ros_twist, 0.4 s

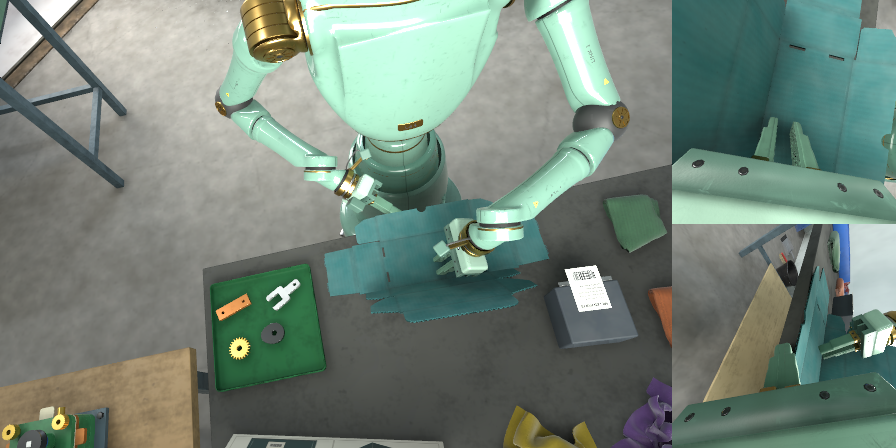R 313 -77 4, 50 71 -49, 30 39 87, 0. L 468 -9 18, -1 -43 -90, -100 5 -1, 19. Base. Camera 738 -169 941, -42 -5 -91, 18 97 -14

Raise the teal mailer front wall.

right_twist: {linear: {x: 0.040, y: -0.002, z: 0.090}, angular: {x: 0.00, y: 0.00, z: 0.00}}
right_gripper: {position: 0.000}
left_twist: {linear: {x: 0.001, y: -0.001, z: 0.000}, angular: {x: 0.00, y: 0.00, z: 0.00}}
left_gripper: {position: 0.020}
cmd_vel: {linear: {x: 0.000, y: 0.000}, angular: {z: 0.000}}
